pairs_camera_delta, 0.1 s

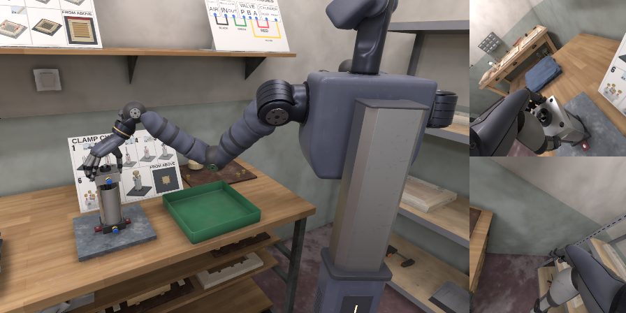R 421 -195 1299, -4 93 37, 5 -37 93, 96, tips 15 -12 123, 21 106 124, 4 106 125, -13 107 122, -28 104 102. L -421 52 965, -4 92 38, 86 -17 49, 71, tips 15 -8 124, 20 -96 127, 4 -92 125, -13 -92 122, -28 -93 108. Camera 647, 4 -93 -37

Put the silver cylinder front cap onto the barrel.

R: position x=+1 y=+0 z=+0 | L: position x=+1 y=+4 z=+2 grip=-15 thumb thumb_x=+1 thumb_y=-40 thumb_z=-9 index index_x=+0 index_y=+14 index_z=+2 middle middle_x=+0 middle_y=+16 middle_z=-2 ring ring_x=+0 ring_y=+6 ring_z=+0 little little_x=+0 little_y=+0 little_z=+0
